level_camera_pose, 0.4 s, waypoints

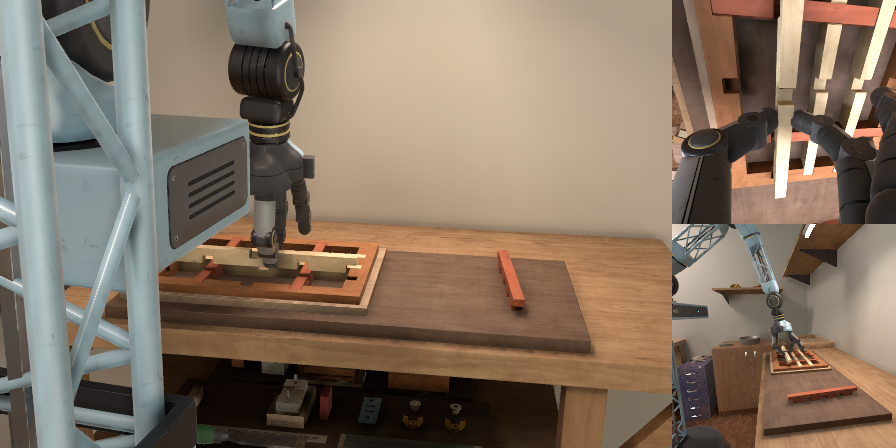R -90 385 1212, 1 99 16, 15 -16 97, 9, tips 0 -16 175, 30 95 176, 0 16 177, -30 95 176. Base. Camera 1308, 0 27 96, 100 -1 0
R477596553501599516515484597009t500500500i500500500m500500500r500500500 B500500500

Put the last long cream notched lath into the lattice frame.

R478599552503598517514482597000t500524488m500463480
